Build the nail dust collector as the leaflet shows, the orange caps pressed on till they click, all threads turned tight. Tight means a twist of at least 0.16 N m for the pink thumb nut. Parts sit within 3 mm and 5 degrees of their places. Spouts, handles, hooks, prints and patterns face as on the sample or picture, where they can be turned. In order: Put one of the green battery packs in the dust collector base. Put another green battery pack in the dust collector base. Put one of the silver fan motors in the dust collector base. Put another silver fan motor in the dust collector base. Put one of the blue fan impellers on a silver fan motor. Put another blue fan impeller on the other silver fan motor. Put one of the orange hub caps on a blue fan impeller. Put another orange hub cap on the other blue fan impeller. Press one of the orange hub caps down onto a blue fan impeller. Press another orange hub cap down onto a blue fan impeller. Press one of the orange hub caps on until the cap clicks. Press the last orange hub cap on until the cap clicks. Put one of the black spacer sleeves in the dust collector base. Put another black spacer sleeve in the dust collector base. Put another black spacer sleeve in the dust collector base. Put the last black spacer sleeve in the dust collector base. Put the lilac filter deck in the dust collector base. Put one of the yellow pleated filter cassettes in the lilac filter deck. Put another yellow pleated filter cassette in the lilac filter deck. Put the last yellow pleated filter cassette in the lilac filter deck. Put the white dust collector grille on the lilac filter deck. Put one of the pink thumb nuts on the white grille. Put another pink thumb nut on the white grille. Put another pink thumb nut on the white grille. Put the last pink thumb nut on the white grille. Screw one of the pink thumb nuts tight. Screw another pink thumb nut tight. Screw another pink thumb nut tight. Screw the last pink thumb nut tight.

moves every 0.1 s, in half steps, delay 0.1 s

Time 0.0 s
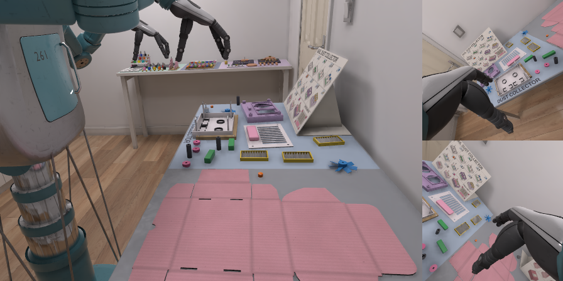C523 R491517446500600500600500508096t515488623i521606624m504606625e460485372 L439526537500600500400500492096t515512623i521394624m504394625e361521555

hold
Lm500502500
Li498500500m500519499
Li496500500m500544485
Li495500500m501554462
Lm502539457
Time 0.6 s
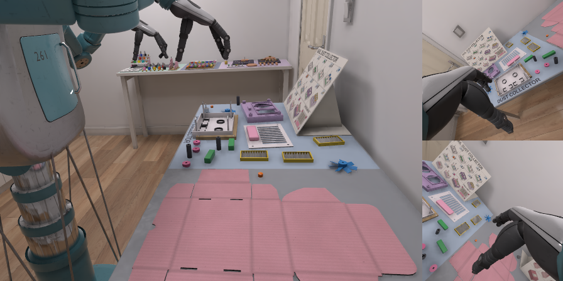C523 R491517446500600500600500508096t515488623i521606624m504606625e460485372 L439526537500600500400500492085t515512623i518395624m504429616e361521555

Li498500500m502516470
Lm501504488
Lm500501493
Li500501500
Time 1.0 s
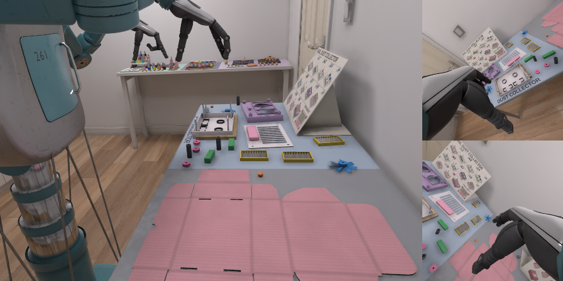C523 R491517446500600500600500508096t515488623i521606624m504606625e460485372 L439526537500600500400500492072t515512623i516395624m506456578e361521555

R498506485500498500500 L507508493497508501500t500494501i500506501
R495516463500494500500 L517522480494522501500t500489501i500509501
R495530437500490500500 L527532469494532501500t500492501i500508501
R492538419500486500500 L530534464493534503500t500495500
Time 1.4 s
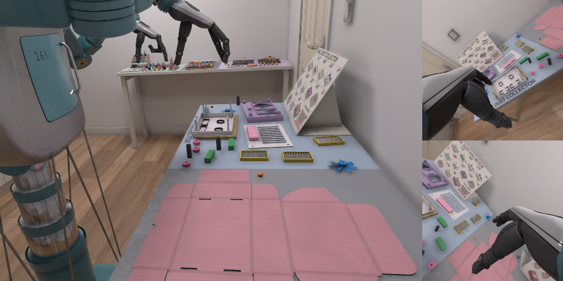C523 R491519441500600500599500511096t515488623i521606624m504606625e460487368 L442529535499600498400499503059t515504624i516403625m506456575e362521555

R490542408500484500500 L530534464492534502500t500489501i500512501m500500498
R489542405500484500500 L530536467492536502500t500499500i500501500m501500500
R489544405499484502500e454516393 L530536467492536502500t500501500
R491544406499484502500e447510397 L529536466492536502500m500500501
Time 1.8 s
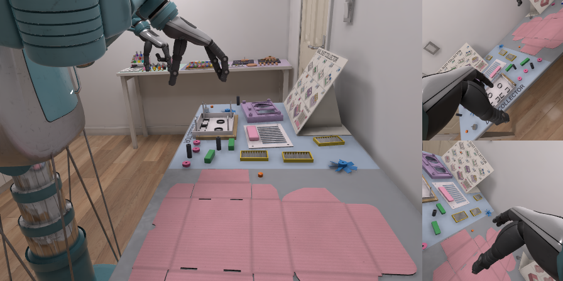C523 R489528422501600500597499522096t515488623i521606624m504606625e454493347 L448536527495600493404497528050t515498625i516409626m506456574e366520556

R492544405499484502500e437508401 L530536464492536502500
R489544405500484500500e430506406 L531536465492536502500
R489544405500484500500 L531536465492534502500
R489544405500484500500 L531536465492534502500
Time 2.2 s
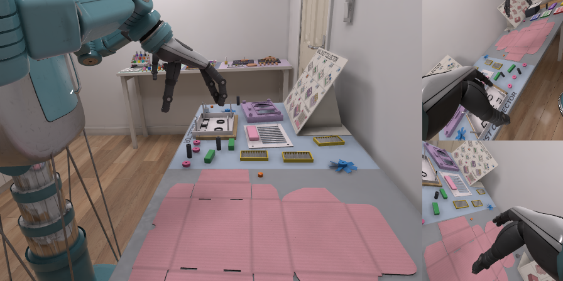C523 R486538402501600500594499534096t515488623i521606624m504606625e441495326 L454544520491599489415498553054t515500625i516406625m506456574e373519558

R490544404502484501500 L531536465492536502500
R489544405501486503500 L530536464494536506500
R489544405499486502500 L530536464496536507500
R489544405500484500500 L531536465496534507500
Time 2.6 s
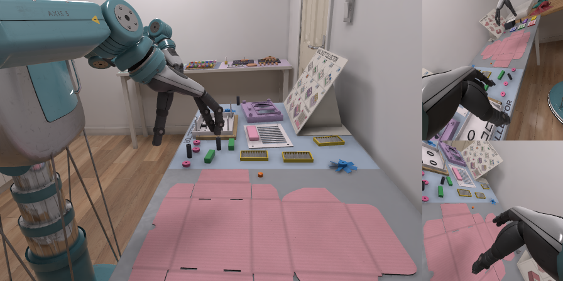C523 R484547382500600500590500544096t515488623i521606624m504606625e424493311 L460552512484598487432499573054t515500625i516406625m506456574e385523555

R490542408500484500500 L531536465496534507500
R492538412500486500500 L531536463496536507500
R494532427500488500500 L532536464496536507500
R495524447500490500500 L532536464497536505500
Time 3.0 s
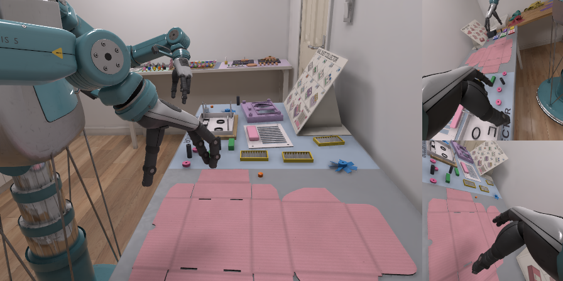C523 R482555363500600500584500554096t515488623i521606624m504606625e410489303 L467560505476596489453498588054t515500625i516406625m506456574e400527548

R498514470 L531536463497534505500
R499506487 L530536464497534508500
L529532466497532508500
L525528471497528505500
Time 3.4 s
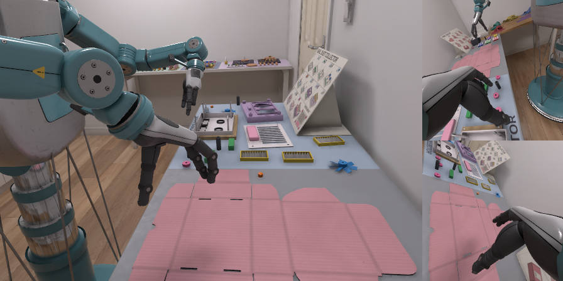C523 R481558357500600500582500557096t515488623i521606624m504606625e407488302 L473567497468595493477499597054t515500625i516406625m506456574e415528537

L517520480499520502500
hold
hold
hold
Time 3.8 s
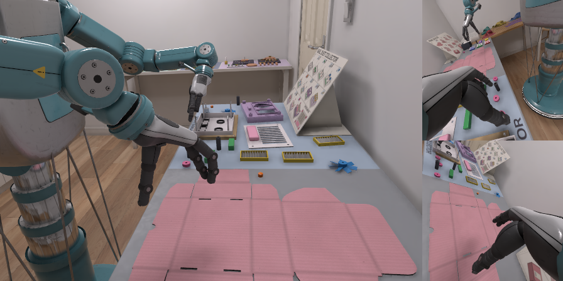C523 R481558357500600500582500557096t515488623i521606624m504606625e407488302 L476570494466594496489500599054t515500625i516406625m506456574e423526529

hold
hold
Le503484514
L500500500e506472525
Le508466529
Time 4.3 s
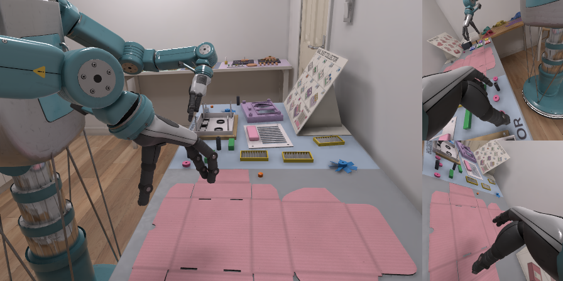C523 R481558357500600500582500557096t515488623i521606624m504606625e407488302 L476570494466594496489500599054t515500625i516406625m506456574e423525531

Le508466529
Le510464525
Le510464521
Le510464518
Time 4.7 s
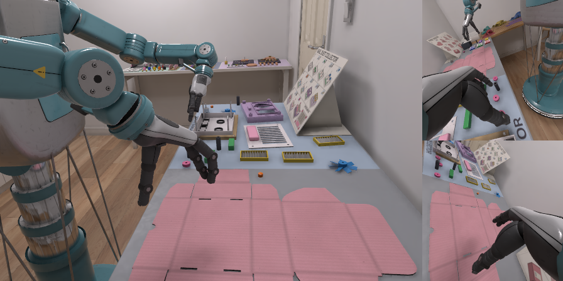C523 R481558357500600500582500557096t515488623i521606624m504606625e407488302 L476570494466594497489499599054t515500625i516406625m506456574e425517536

Le511464516
Le513462513
Le512462510
Le514464509
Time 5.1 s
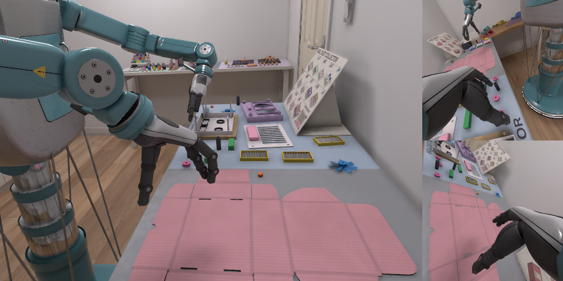C523 R481558357500600500582500557096t515488623i521606624m504606625e407488302 L476570494466594497489500599054t515500625i516406625m506456574e427510540

Le513468506
hold
hold
hold
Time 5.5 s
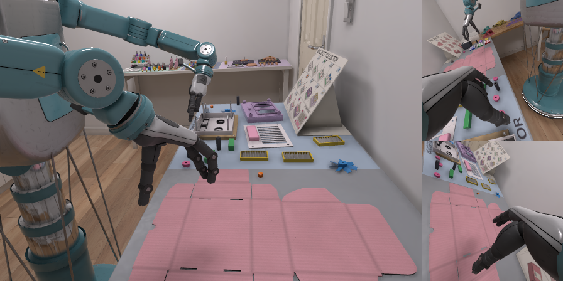C523 R481558357500600500582500557096t515488623i521606624m504606625e407488302 L476570494466594496489500599054t515500625i516406625m506456574e429503541

hold
hold
Re500502500 Le502500504
Re499506497 L498498499e502504508
Re497510498 Le501508510
